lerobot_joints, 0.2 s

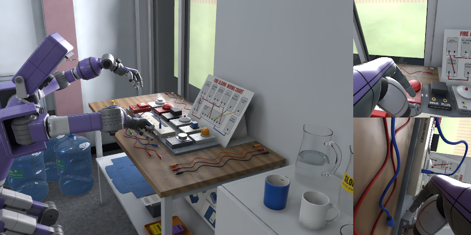R joints 132 21 -111 101 25 -83 37, 656 -80 846, 52 -69 -50, 80 60 0, 14, tips 15 26 124, 15 67 125, 6 43 75, -10 40 66. L joints 128 52 -70 80 70 -62 65, 715 259 1012, 30 -47 -83, -90 -42 -9, 7, tips 15 -31 125, 16 -62 126, 6 -44 74, -10 -40 66. Torso joints 264. Base. Camera 63 -1528 1552, 42 83 -36, 90 -44 1
{"right_j1.pos": 131.9, "right_j2.pos": 20.5, "right_j3.pos": -110.6, "right_j4.pos": 100.9, "right_j5.pos": 24.5, "right_j6.pos": -83.3, "right_j7.pos": 37.3, "right_grip.pos": 15, "right_thumb_x.pos": 15.0, "right_thumb_y.pos": 26.1, "right_thumb_z.pos": 124.5, "right_index_x.pos": 14.9, "right_index_y.pos": 67.4, "right_index_z.pos": 125.2, "right_middle_x.pos": 6.4, "right_middle_y.pos": 43.3, "right_middle_z.pos": 74.6, "right_ring_x.pos": -9.8, "right_ring_y.pos": 40.3, "right_ring_z.pos": 66.0, "left_j1.pos": 128.5, "left_j2.pos": 51.6, "left_j3.pos": -69.9, "left_j4.pos": 80.3, "left_j5.pos": 70.1, "left_j6.pos": -62.2, "left_j7.pos": 64.7, "left_grip.pos": 7, "left_thumb_x.pos": 14.9, "left_thumb_y.pos": -31.2, "left_thumb_z.pos": 124.8, "left_index_x.pos": 15.6, "left_index_y.pos": -62.3, "left_index_z.pos": 125.9, "left_middle_x.pos": 6.3, "left_middle_y.pos": -44.0, "left_middle_z.pos": 73.7, "left_ring_x.pos": -9.9, "left_ring_y.pos": -40.0, "left_ring_z.pos": 66.1, "t1.pos": 264.2, "forward.pos": 0.0, "left.pos": 0.0, "turn_left.pos": 0.0}

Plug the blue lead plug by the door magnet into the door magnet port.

{"right_j1.pos": 132.3, "right_j2.pos": 21.8, "right_j3.pos": -111.8, "right_j4.pos": 101.3, "right_j5.pos": 23.5, "right_j6.pos": -80.2, "right_j7.pos": 36.9, "right_grip.pos": 14, "right_thumb_x.pos": 15.0, "right_thumb_y.pos": 26.9, "right_thumb_z.pos": 124.5, "right_index_x.pos": 14.5, "right_index_y.pos": 67.3, "right_index_z.pos": 125.3, "right_middle_x.pos": 6.3, "right_middle_y.pos": 43.1, "right_middle_z.pos": 73.8, "right_ring_x.pos": -9.9, "right_ring_y.pos": 39.8, "right_ring_z.pos": 65.9, "left_j1.pos": 128.5, "left_j2.pos": 51.6, "left_j3.pos": -69.9, "left_j4.pos": 80.3, "left_j5.pos": 70.0, "left_j6.pos": -62.2, "left_j7.pos": 64.7, "left_grip.pos": 7, "left_thumb_x.pos": 14.3, "left_thumb_y.pos": -30.5, "left_thumb_z.pos": 124.8, "left_index_x.pos": 15.6, "left_index_y.pos": -62.2, "left_index_z.pos": 125.9, "left_middle_x.pos": 6.3, "left_middle_y.pos": -44.1, "left_middle_z.pos": 73.5, "left_ring_x.pos": -9.9, "left_ring_y.pos": -39.8, "left_ring_z.pos": 66.4, "t1.pos": 263.8, "forward.pos": 0.0, "left.pos": -0.2, "turn_left.pos": 0.0}
